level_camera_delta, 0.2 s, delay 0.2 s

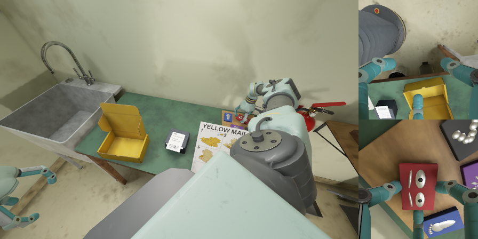R 437 660 596, 0 100 -1, -95 0 -30, 54, tips 0 -37 146, 31 19 146, -28 16 145. L -388 388 62, 0 100 0, -99 0 -12, 80, tips 0 48 147, 41 -24 146, -41 -24 147. Base. Head -42 49. Camera 691, 0 75 66, 100 0 0

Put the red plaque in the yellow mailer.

R441447491500492500485t500515495i483485493m513491495 L500500499500500500501t500500500i500500500m500500500 B500500500 E500500
